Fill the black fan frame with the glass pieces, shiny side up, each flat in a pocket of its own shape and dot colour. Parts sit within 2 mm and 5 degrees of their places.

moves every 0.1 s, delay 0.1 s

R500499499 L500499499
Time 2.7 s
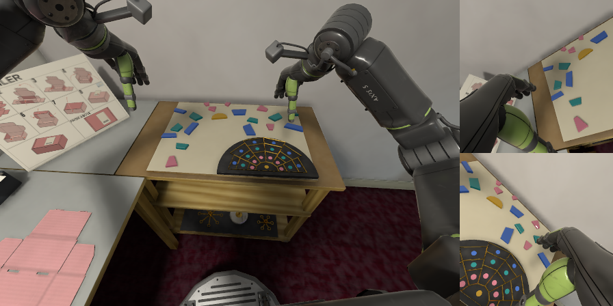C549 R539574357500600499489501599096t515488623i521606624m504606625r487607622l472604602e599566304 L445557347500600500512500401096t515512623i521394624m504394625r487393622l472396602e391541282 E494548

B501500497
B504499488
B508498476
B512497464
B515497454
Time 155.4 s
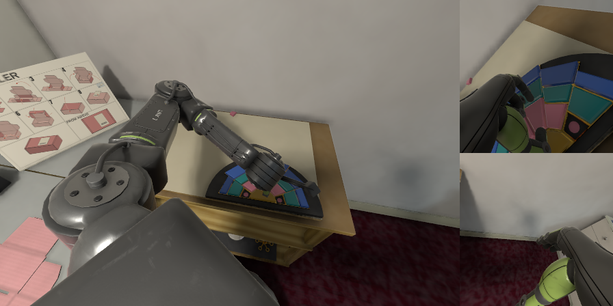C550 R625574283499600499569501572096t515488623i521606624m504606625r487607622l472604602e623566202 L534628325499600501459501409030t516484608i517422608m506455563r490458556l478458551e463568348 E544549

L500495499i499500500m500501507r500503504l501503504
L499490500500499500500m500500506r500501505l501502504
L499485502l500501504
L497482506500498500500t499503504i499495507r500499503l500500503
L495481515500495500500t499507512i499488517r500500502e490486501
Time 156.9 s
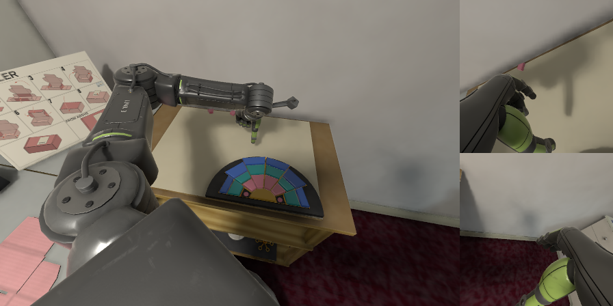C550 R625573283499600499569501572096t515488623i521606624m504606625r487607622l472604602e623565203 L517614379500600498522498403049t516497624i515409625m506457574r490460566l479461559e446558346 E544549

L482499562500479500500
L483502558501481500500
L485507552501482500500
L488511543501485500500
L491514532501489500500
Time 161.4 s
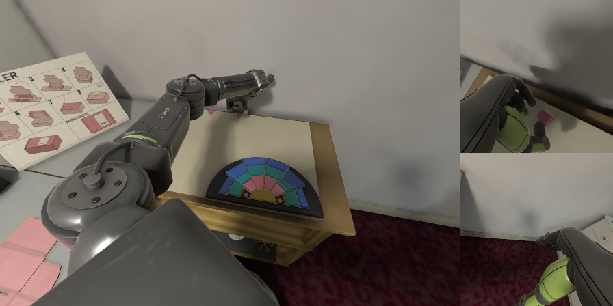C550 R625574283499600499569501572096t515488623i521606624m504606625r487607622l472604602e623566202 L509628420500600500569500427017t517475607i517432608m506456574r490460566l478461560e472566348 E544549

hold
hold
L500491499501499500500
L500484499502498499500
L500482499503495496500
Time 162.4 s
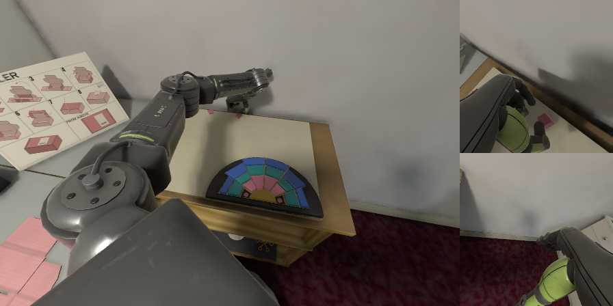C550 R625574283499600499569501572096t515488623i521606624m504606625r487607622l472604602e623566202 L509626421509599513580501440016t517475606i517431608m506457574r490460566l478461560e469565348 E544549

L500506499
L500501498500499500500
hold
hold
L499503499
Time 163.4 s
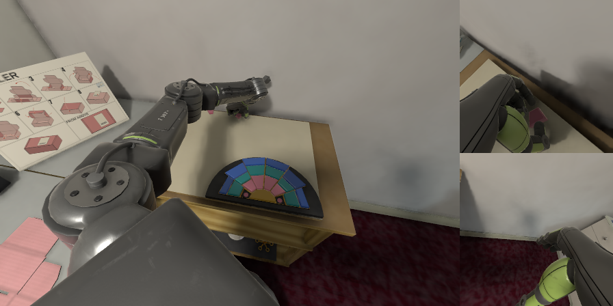C550 R625574283499600499569501572096t515488623i521606624m504606625r487607622l472604602e623566202 L510632421509599514581500441016t517475606i517431608m506457574r490460566l478461560e470568347 E544549

hold
Li500505500
Li500505500
Lt500503500i500501500
Lt500500499i500503498m500500499r500500499l501500499
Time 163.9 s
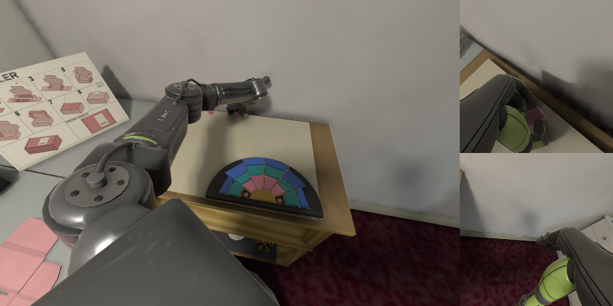C550 R625574283499600499569501572096t515488623i521606624m504606625r487607622l472604602e623566202 L509632421509599514581501441010t517471607i518437609m506457574r490460566l478461560e470568347 E544549

Lt500497498i501504497m500500497r500500497l501500497
Lt501493498i501507497m500500497
Lm500500497r500500497l501500497
Lm500500497r500500497l501500497
L500497499m500500497r500500497
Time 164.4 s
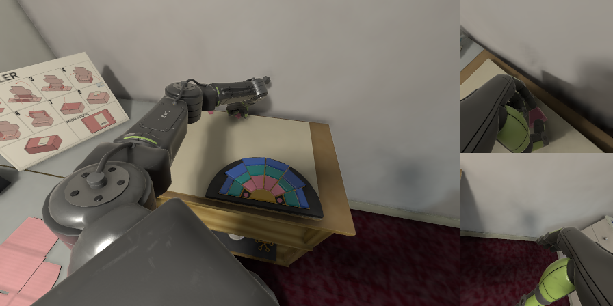C550 R625574283499600499569501572096t515488623i521606624m504606625r487607622l472604602e623566202 L510632421510599514581500441009t518471607i518437608m506457570r490460562l479461556e470568348 E544549

L500493499m500500497r500500497l500500498
L499489499
L499485497501501500500m500500497r500499497l500500498
L500481494500504499500
L500479487500510499500m500500497r500499498l500499498
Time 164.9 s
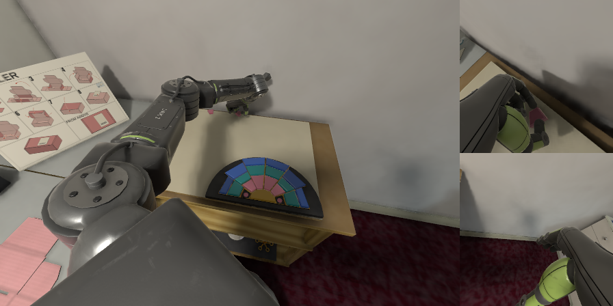C550 R625574283499600499569501572096t515488623i521606624m504606625r487607622l472604602e623566202 L510627420510598514579500439009t518471607i518437608m507457565r490459558l479461553e467565348 E544549

L500481479500516500500
L500484470500524500500e458488498
L500487462500531500500t499494496m500499499r500499499l500499499e451488494
L500493455499535500500
L501497451499538500500
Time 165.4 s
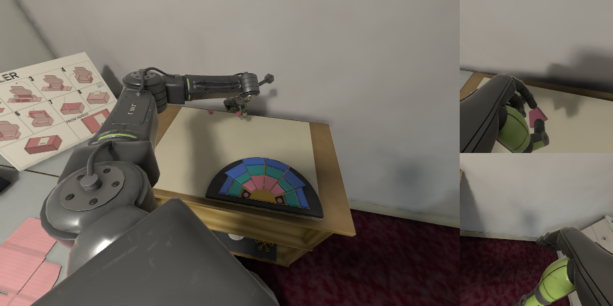C550 R625574283499600499569501572096t515488623i521606624m504606625r487607622l472604602e623566202 L510620406515599509549501413010t518471607i518437608m507456563r490458557l478459551e449561347 E544549

L501499450499540500500m500499500r499499499l500499500
L501499450499540500500
L501499450499540499500
L502499450499540499500
L502499451500540499500
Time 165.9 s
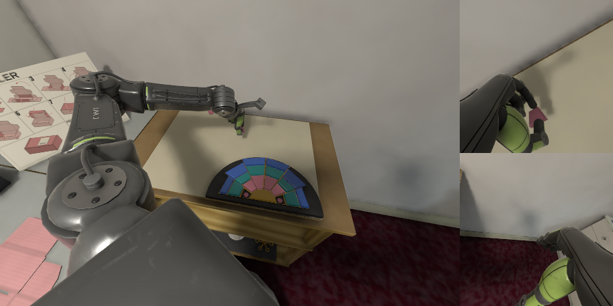C550 R625574283499600499569501572096t515488623i521606624m504606625r487607622l472604602e623566202 L511620376516599495470500404010t518471607i518437608m506455563r490457556l478458551e423558336 E544549

L502499451500540500500
L502499451499540500500
L502499451499540500500
L502499451499540499500
L503499451499540499500
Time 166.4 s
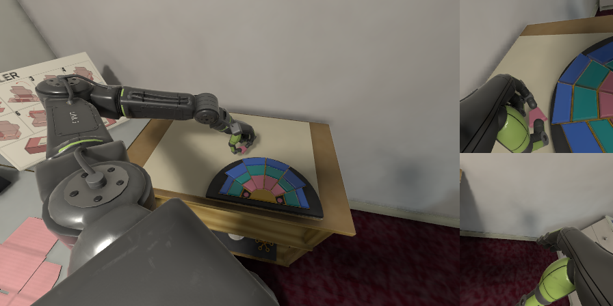C550 R625574283499600499569501572096t515488623i521606624m504606625r487607622l472604602e623566203 L512620350508599485414499450010t518471607i518437608m506455563r490457556l478458551e414557330 E544549

L503499451499540500500
L503499450499540500500
L503499453499537499500
L502499457499534499500e515501512
L501501464500528500500
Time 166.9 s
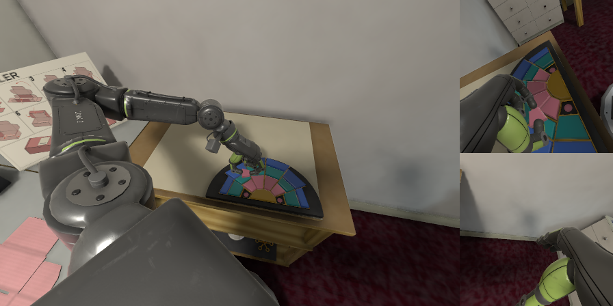C550 R625574283499600499569501572096t515488623i521606624m504606625r487607622l472604602e623566203 L514620324497598483402500517010t518471607i518437608m506455563r490457556l478458551e419558333 E544549

L501504473500522500500
L501508481499515500500
L501510489499508500500
L500507494500503500500
hold
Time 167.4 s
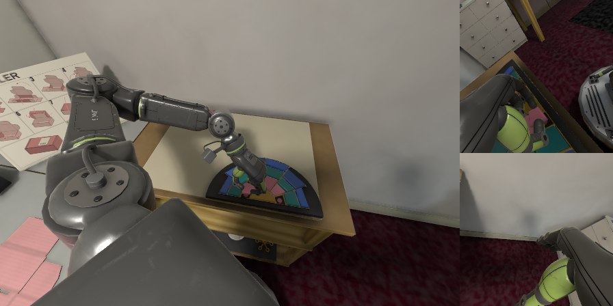C550 R625574283499600499569501572096t515488623i521606624m504606625r487607622l472604602e623566202 L514624316492598484409500541010t518471607i518437608m506455563r490457556l478458551e424560337 E544549

L499499499500500500500
hold
hold
L499503500499500500500
L499507501499501500500
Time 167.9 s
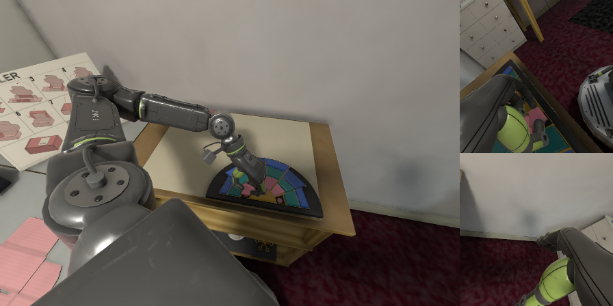C550 R625574283499600499569501572096t515488623i521606624m504606625r487607622l472604602e623566202 L514625316492598484409500541010t518471607i518437608m506455563r490457556l478458551e424560337 E544549

L499508500
L499506499
L499504499500500500500
Lt499496498i501506498
L500500499t500499499i501502499
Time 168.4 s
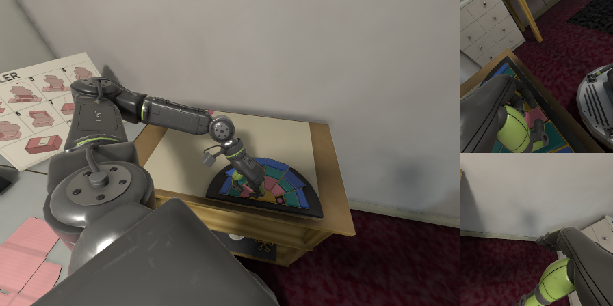C550 R625574283499600499569501572096t515488623i521606624m504606625r487607622l472604602e623566202 L514628316492598483409500542010t518471607i518437608m506455563r490457556l478458551e424561337 E544549

Lt500501500i500499500
Lt500504501i499497500
Li499496500
Lt500503500
hold
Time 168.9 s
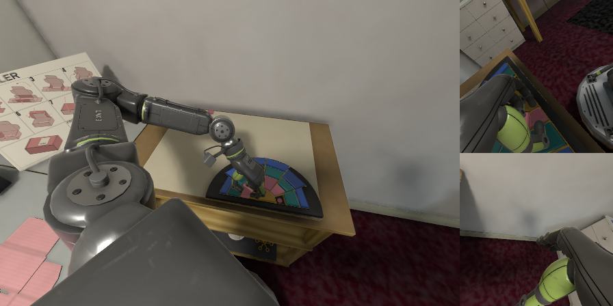C550 R625574283499600499569501572096t515488623i521606624m504606625r487607622l472604602e623566202 L514628316492598483409500542015t517474607i517433609m506455563r490457556l478458551e425561337 E544549

Lt500502500
L500498499t500501500
L500495499
L500490500t500499500i500499500m500501502r500501502l500501501
L498485502500499500500m500501505r500501504l501502503
L497482505500498500500t499505499i499494499m500500506l501502506
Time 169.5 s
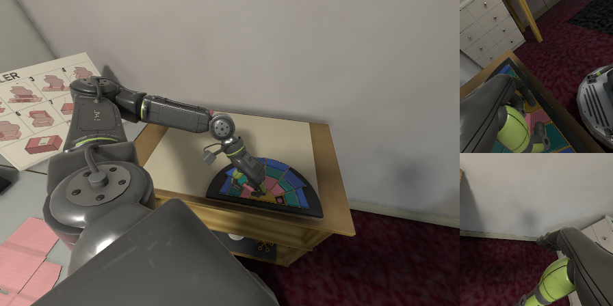C550 R625574283499600499569501572096t515488623i521606624m504606625r487607622l472604602e623566202 L513625317492598483409500542016t518475607i517432609m506456565r490458558l478459552e423560337 E544549

L493481514501494500500t498513506i498484508m500500506r500501506l500500504
L489481525502490500500t498516514i498482517m500500505l500500502
L484485538502485500500t499517516m500501504r500501505l500500502
L480489548502481500500t502510510m500501503r500500502
L476494556503478500500t501504504i500497502r500500502
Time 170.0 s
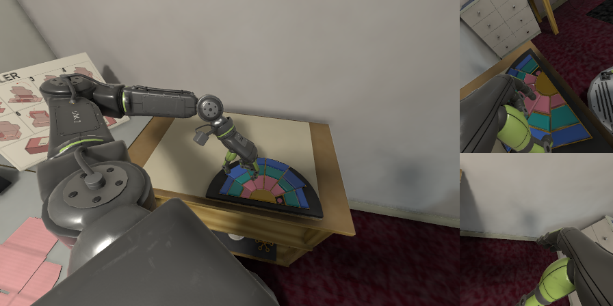C550 R625574283499600499569501572096t515488623i521606624m504606625r487607622l472604602e623566202 L507616333496599484402500520047t516496623i515412625m506457573r490460565l478460558e414556330 E544549

L475497560504476500500t500501501i500497500l501500501
L474499562504475501500
L475499562503475501500t498501500
L475499562503475501500l500501501
L475499561504476502500
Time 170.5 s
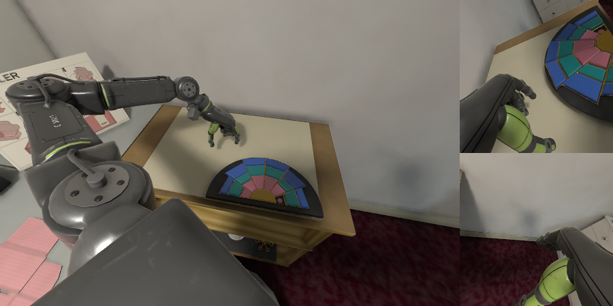C550 R625574283499600499569501572096t515488623i521606624m504606625r487607622l472604602e623566202 L492616367502599489403499474049t515497625i515409625m506457574r490460566l479460559e408555324 E544549

L476498561504476502500
L476498562503476502500
L476499562503475503500
L477500561503475503500
L478503557503477503500
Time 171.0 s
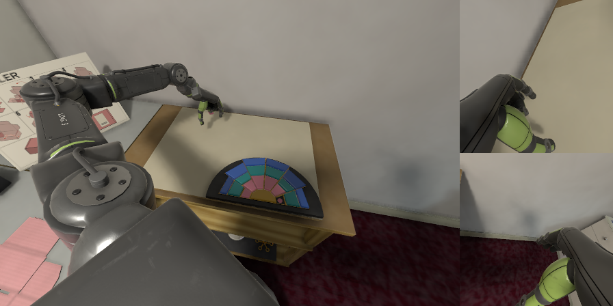C550 R625574283499600499569501572096t515488623i521606624m504606625r487607622l472604602e623566202 L479616398501600494422497437049t515497625i515409625m506457574r490460566l478461559e412556328 E544549

Re501500500 L480506552503479503500e522503517
L484511544502483503500
L488512534502487502500
L492515521502491502500
L496513511502495501500
